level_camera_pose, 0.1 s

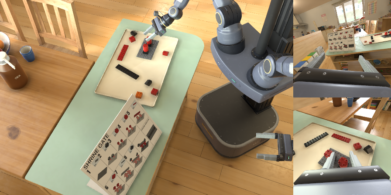R -97 1410 1383, -78 58 -21, -26 0 97, 46. L 379 1234 561, -97 16 18, 23 33 92, 110. Base. Camera 2220, -6 83 55, 100 7 0
R476852596422558479474500597046 L595809390403516518523533592110 B500500500

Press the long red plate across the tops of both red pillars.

R467851593428558462454500589046
